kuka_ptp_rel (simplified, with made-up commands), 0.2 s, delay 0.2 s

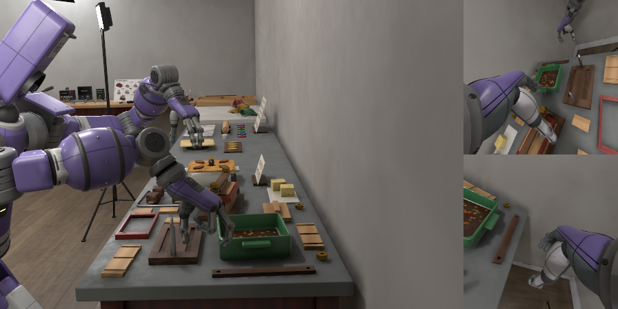R joints 115 34 -86 81 61 -69 50, 663 -144 122, 0 0 -100, 100 0 0, 67, tips 15 6 124, 24 88 126, 6 88 125, -10 41 66. L joints 90 67 -28 111 89 -92 7, 469 285 248, 0 0 -100, -85 52 0, 96, tips 15 12 123, 24 -105 124, 6 -106 125, -10 -40 66. Torso joints 432. Base. Camera 952 -1019 490, -24 95 -20, 97 24 -3

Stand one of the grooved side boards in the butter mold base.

R: PTP_REL {A1 0.05, A2 0.28, A3 0.03, A4 0.48, A5 -0.05, A6 -0.09, A7 0.19}
R: GRIP(67.2)
L: PTP_REL {A1 0.01, A2 0.14, A3 0.10, A4 0.33, A5 0.11, A6 -0.02, A7 0.23}
SET_base({forward 24.7, left 17.6, turn_left 1.96})
